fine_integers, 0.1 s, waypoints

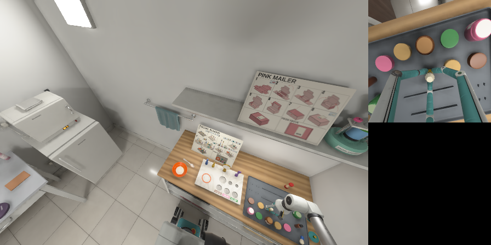R 409 -539 20, 0 0 -100, 77 64 0, 11, tips 0 -11 199, 11 6 199, -11 7 199. Base. Camera 53 16 1163, 62 25 -74, 36 -93 -1
40943,-53932,1973,-13328,-28432,31,1129,0,-1100,19861,1070,591,19900,-1066,730,19891,0,0,0

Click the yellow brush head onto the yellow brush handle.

40940,-53933,1976,-13328,-28432,32,0,0,-162,19536,-228,-9,19400,212,-102,19349,1,-2,-1
